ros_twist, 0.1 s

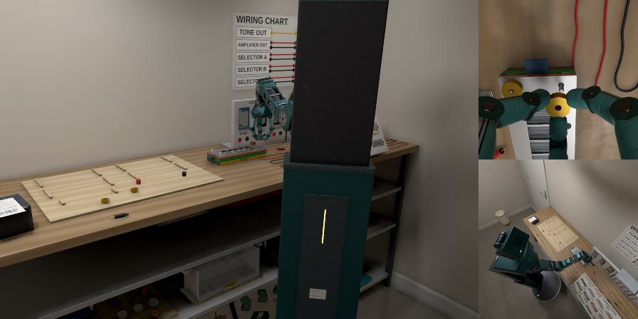R 536 233 90, 0 0 -100, -97 -23 0, 19, tips 0 -18 152, 15 9 152, -15 9 152. Base. Camera -1160 104 503, 95 13 -29, 14 -99 2

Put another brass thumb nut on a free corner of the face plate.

twist: {linear: {x: -0.002, y: 0.004, z: 0.002}, angular: {x: 0.00, y: 0.00, z: 0.00}}
gripper: {position: 0.004}
thumb: {thumb_x: 0.000, thumb_y: 0.000, thumb_z: 0.000}
index: {index_x: 0.000, index_y: 0.000, index_z: 0.000}
middle: {middle_x: 0.000, middle_y: 0.000, middle_z: 0.000}
cmd_vel: {linear: {x: 0.002, y: 0.000}, angular: {z: -0.01}}
